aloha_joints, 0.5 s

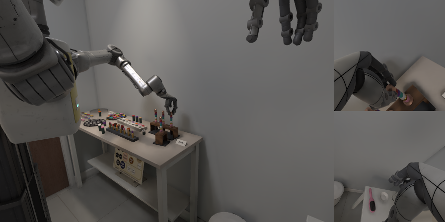R joints 26 125 -6 120 110 -59 34, 500 -454 1338, 0 0 -100, 100 0 0, 104, tips 9 -10 133, 25 112 135, 7 113 135, -11 113 131. L joints 84 70 -112 118 35 -55 106, 646 300 971, 0 1 -100, -97 -23 0, 8, tips 17 -39 133, 26 -63 135, 6 -64 134, -11 -45 62. Torso joints 786. Base. Camera 169 -697 1298, 39 88 -27, 91 -42 -2
[1.471, 1.222, -1.951, 2.061, 0.615, -0.964, 1.859, 0.08, 0.017, -0.039, 0.133, 0.026, -0.063, 0.135, 0.006, -0.064, 0.134, -0.011, -0.045, 0.062, 0.456, 2.184, -0.108, 2.101, 1.927, -1.029, 0.593, 1.00, 0.009, -0.010, 0.133, 0.025, 0.112, 0.135, 0.007, 0.113, 0.135, -0.011, 0.113, 0.131, 0.786, 0.000, 0.000, 0.000]

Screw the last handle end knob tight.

[1.625, 1.284, -2.197, 1.930, 0.752, -0.229, 1.074, 0.00, 0.016, -0.049, 0.130, 0.024, -0.058, 0.133, 0.006, -0.060, 0.132, -0.011, -0.046, 0.061, 0.449, 2.183, -0.091, 2.093, 1.933, -1.040, 0.590, 1.00, 0.009, -0.010, 0.133, 0.025, 0.112, 0.135, 0.007, 0.113, 0.135, -0.011, 0.113, 0.131, 0.782, 0.000, 0.000, 0.000]
